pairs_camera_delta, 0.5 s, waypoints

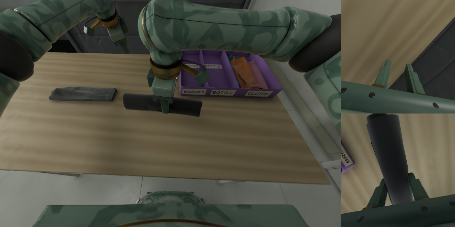R -11 -33 370, -2 54 84, -16 83 -53, 44. L -211 -308 536, 2 19 98, -37 -91 18, 30. Base. Head 0 57. Camera 401, 0 -54 -84

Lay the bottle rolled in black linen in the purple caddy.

R: position x=+39 y=-44 z=+1 rotation rx=-0.1 ry=+9.3 rz=+14.5 grip=-6 | L: position x=+0 y=+0 z=+0 | base forward=+0 left=+0 turn_left=+0.0 | head pan=-0.2 tilt=+0.0
